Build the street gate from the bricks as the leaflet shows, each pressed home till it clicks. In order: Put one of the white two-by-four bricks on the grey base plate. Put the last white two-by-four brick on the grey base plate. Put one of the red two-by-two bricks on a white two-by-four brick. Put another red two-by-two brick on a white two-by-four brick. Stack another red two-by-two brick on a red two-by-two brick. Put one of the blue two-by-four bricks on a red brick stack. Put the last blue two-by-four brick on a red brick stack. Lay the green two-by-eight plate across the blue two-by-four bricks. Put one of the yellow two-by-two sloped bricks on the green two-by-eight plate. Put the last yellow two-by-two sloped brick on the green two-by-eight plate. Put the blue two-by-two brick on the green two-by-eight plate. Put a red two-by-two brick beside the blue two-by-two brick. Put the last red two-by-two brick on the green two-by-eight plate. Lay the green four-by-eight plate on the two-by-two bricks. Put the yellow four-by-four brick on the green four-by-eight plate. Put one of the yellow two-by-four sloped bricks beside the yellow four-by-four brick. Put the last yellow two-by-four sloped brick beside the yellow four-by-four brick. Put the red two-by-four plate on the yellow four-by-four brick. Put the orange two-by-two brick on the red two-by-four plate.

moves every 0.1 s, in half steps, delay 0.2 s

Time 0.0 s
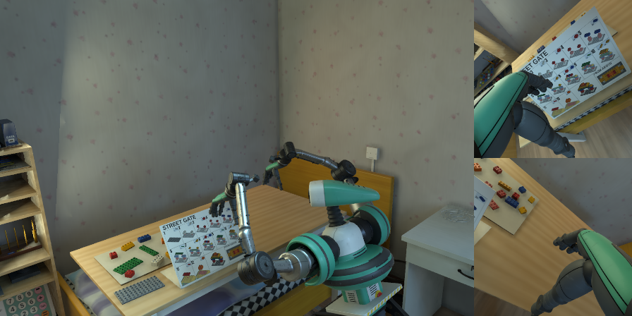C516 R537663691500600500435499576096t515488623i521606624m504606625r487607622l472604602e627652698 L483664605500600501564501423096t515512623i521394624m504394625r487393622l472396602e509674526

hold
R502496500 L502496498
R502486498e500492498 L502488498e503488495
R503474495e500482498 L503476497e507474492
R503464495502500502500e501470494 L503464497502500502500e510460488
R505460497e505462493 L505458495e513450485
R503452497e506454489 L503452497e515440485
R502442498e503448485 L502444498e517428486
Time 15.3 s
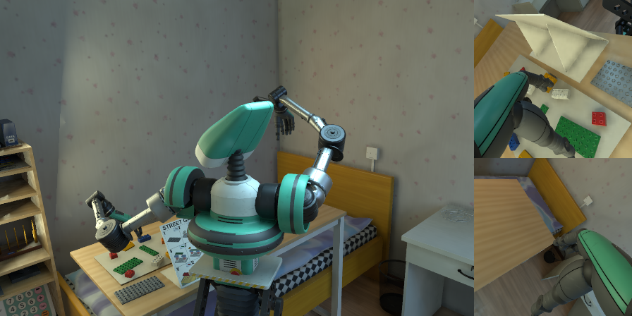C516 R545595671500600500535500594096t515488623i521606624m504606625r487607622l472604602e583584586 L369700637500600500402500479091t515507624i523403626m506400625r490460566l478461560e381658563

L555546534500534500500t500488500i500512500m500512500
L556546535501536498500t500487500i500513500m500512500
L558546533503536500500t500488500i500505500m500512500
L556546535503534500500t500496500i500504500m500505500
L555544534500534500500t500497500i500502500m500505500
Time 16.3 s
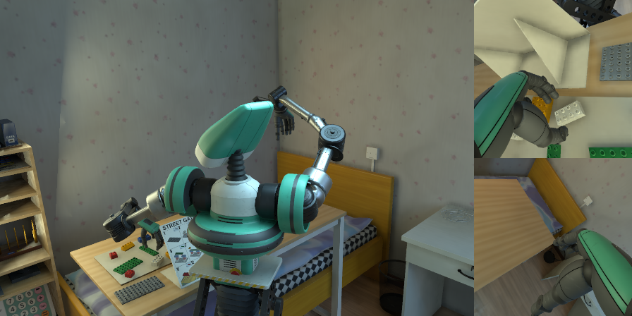C516 R546595672500600500535500594096t515488623i521606624m504606625r487607622l472604602e583584586 L392721653500600500405500530043t515482624i524425625m506424625r490460566l478461560e381657585

Li500499500r500500501
L500500497500500500500
hold
L503510500
L504530498
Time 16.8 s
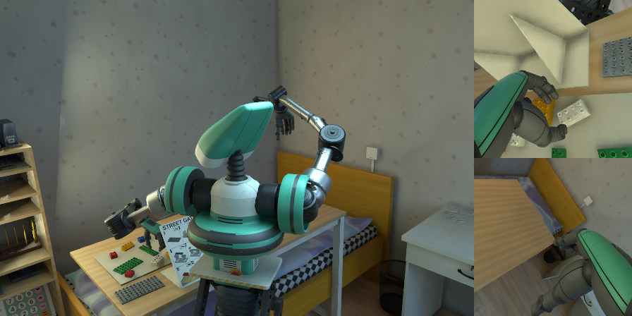C516 R545595671500600500535500594096t515488623i521606624m504606625r487607622l472604602e583584586 L393722654500600500405500533044t515482624i524424625m506424625r490460566l478461559e381657586

L505548496
L504554498
L503550500
L502540501
L501526498
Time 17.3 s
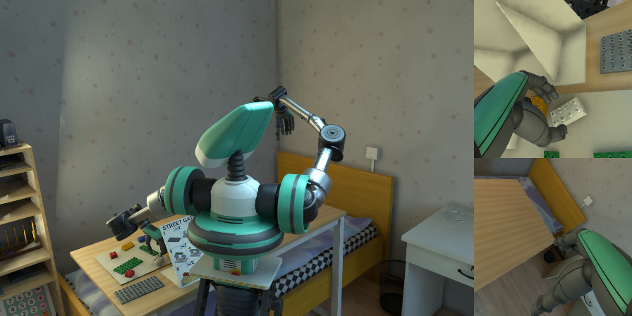C516 R545595671500600500535500594096t515488623i521606624m504606625r487607622l472604602e583584586 L394731653500600500405500533044t515482624i524424625m506424625r490460566l478461559e383661588

L500510500
hold
L500500500
hold
hold
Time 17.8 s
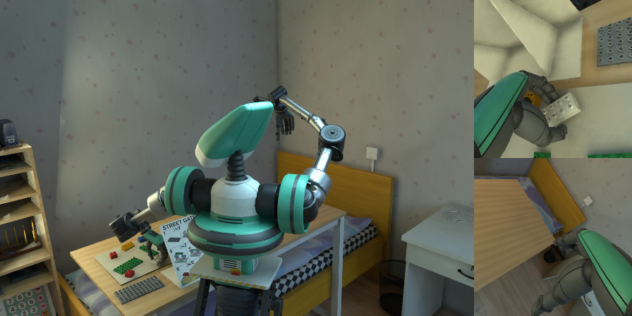C516 R545595671500600500535500594096t515488623i521606624m504606625r487607622l472604602e583584586 L394736653500600500405500533044t515482624i524424625m506424625r490460566l478461559e384662588

hold
Lt500495500i500505500m500505500
L500498500t500489500i500511500m500511500
Lt500489500i500511500m500511500
Lt500493499i499503499m500502499r500500499
L500500500500502500500t501483495i499506498m500505497r500500497l501499498
L500500500t503472490i498511496m500511495
Lt503473490i498514496m500513495r500500497l501499497
